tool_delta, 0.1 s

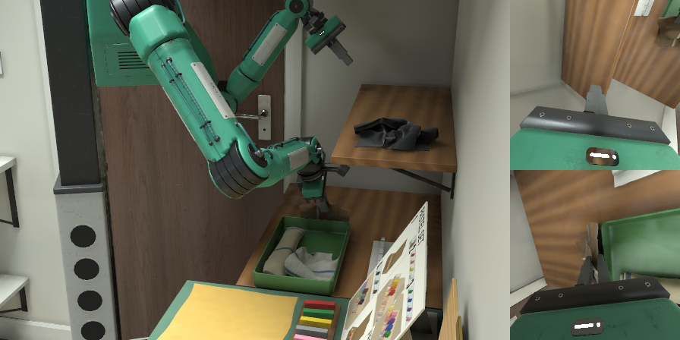R 180 746 1703, 31 88 37, -16 43 -89, 10. L 258 395 1915, 66 74 -15, -72 68 13, 0. Base. Camera 1629, 0 35 94, 100 1 0

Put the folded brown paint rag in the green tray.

R503516491500501503498 L500500500500500500504 B500500500
